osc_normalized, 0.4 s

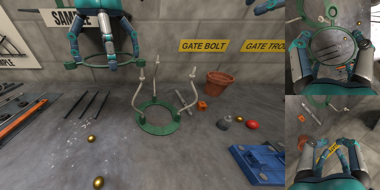R 473 -241 367, 48 43 -76, 80 15 59, 29, tips 0 -22 123, 21 0 123, 0 21 123, -21 0 123. L 397 96 267, -2 0 -100, -91 -41 1, 117, tips 0 66 123, 65 0 122, 0 -64 123, -65 0 123. Base. Head 3 37. Camera 163 4 330, 80 4 -60, 5 -100 0

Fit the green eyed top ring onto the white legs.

[0.000, 0.000, 0.000, 0.000, 0.000, 0.000, 0.54, 0.000, 0.000, 0.000, 0.000, 0.000, 0.000, 0.000, 0.000, 0.000, 0.000, 0.000, 0.000, 0.224, -0.546, 0.011, -0.006, 0.009, -0.010, -0.62, 0.000, 0.000, 0.000, 0.000, 0.000, 0.000, 0.000, 0.000, 0.000, 0.000, 0.000, 0.000, 0.000, 0.000, 0.000, 0.000, 0.000]
